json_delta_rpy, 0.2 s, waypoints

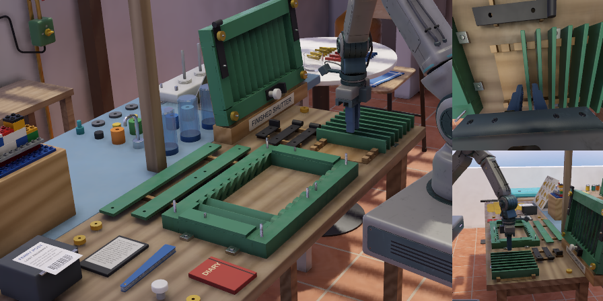R 508 -230 846, 0 0 -100, 17 -99 0, 18. Base. Camera -575 1304 1608, 66 -64 -40, -72 -69 -6

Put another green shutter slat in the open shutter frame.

{"arm": {"position": {"x": 6.8, "y": 1.5, "z": -21.8}, "rotation": {"roll": 0.0, "pitch": -0.1, "yaw": 0.0}}}
